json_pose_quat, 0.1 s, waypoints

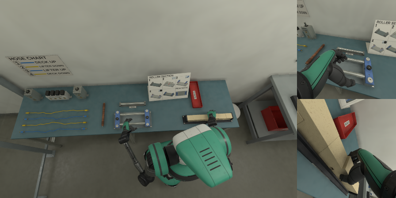R 261 -456 63, -9 -55 -83, 99 -13 -2, 44, tips 15 15 124, 21 75 125, 4 75 125, -12 74 122, -28 71 109. L 352 307 191, 18 -58 -79, -95 -31 1, 76, tips 15 -1 125, 21 -92 126, 4 -93 125, -12 -93 122, -28 -94 107. Base. Camera -20 280 1511, 40 -11 -91, -26 -97 1
{"right": {"position": [0.261, -0.456, 0.063], "rotation": [0.186, 0.717, 0.633, -0.225], "gripper": 0.044, "thumb": [0.015, 0.015, 0.124], "index": [0.021, 0.075, 0.125], "middle": [0.004, 0.075, 0.125], "ring": [-0.012, 0.074, 0.122], "little": [-0.028, 0.071, 0.109]}, "left": {"position": [0.352, 0.307, 0.191], "rotation": [0.192, 0.766, -0.555, 0.260], "gripper": 0.076, "thumb": [0.015, -0.001, 0.125], "index": [0.021, -0.092, 0.126], "middle": [0.004, -0.093, 0.125], "ring": [-0.012, -0.093, 0.122], "little": [-0.028, -0.094, 0.107]}, "base": [0.000, 0.000, 0.000]}

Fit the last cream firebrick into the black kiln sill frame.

{"right": {"position": [0.261, -0.455, 0.056], "gripper": 0.030, "thumb": [0.015, 0.042, 0.118], "index": [0.021, 0.060, 0.122], "middle": [0.004, 0.067, 0.123], "ring": [-0.012, 0.070, 0.121]}, "left": {"position": [0.352, 0.307, 0.192], "rotation": [0.193, 0.765, -0.554, 0.265], "thumb": [0.015, -0.002, 0.125], "little": [-0.028, -0.094, 0.108]}}
